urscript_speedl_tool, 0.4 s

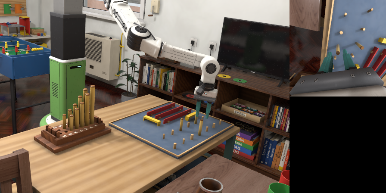R 308 540 1342, 0 100 0, -95 0 32, 34. Base. Camera 658, 3 33 94, 100 -8 0

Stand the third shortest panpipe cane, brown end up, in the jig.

speedl(in_tool([0.000, 0.001, 0.023, 0.00, 0.00, 0.00]), a=5)
rq_move(164)
set_base([0.000, 0.000, 0.000])
